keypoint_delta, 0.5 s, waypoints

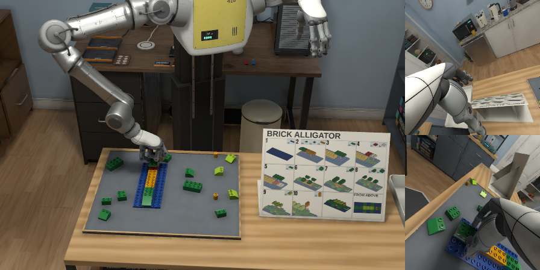R -178 1170 1462, 0 100 0, 100 0 -5, 12, tips 17 32 122, 18 72 124, 7 48 70, -11 46 62. L 325 670 1412, 0 100 0, -36 0 93, 104, tips 9 10 133, 25 -112 135, 6 -113 135, -11 -113 131. Base. Camera 1222, 0 58 81, 100 -1 0

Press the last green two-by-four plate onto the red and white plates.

R500501499515501503490501504t500504498i500496498m500500500r500499500 L500500500 B499499500
